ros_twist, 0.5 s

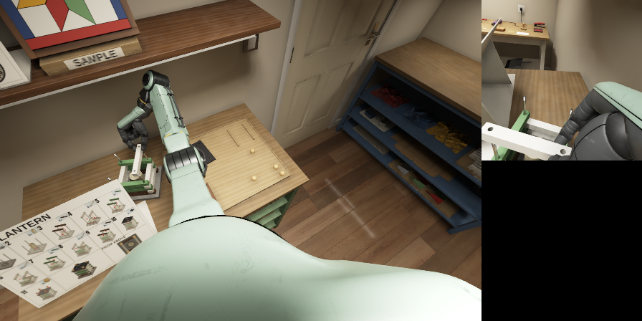R 682 201 211, -41 10 -91, 27 96 -2, 4, tips 19 40 148, 21 71 150, 8 54 76, -14 52 68. Base. Camera 97 -22 840, 52 -18 -83, -33 -95 0

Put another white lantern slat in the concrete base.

twist: {linear: {x: 0.000, y: 0.000, z: -0.019}, angular: {x: 0.00, y: 0.00, z: 0.00}}
gripper: {position: 0.000}
thumb: {thumb_x: 0.000, thumb_y: 0.000, thumb_z: 0.000}
index: {index_x: 0.000, index_y: 0.000, index_z: 0.000}
middle: {middle_x: 0.000, middle_y: 0.000, middle_z: 0.000}
ring: {ring_x: 0.000, ring_y: 0.000, ring_z: 0.000}
cmd_vel: {linear: {x: 0.000, y: 0.000}, angular: {z: 0.000}}
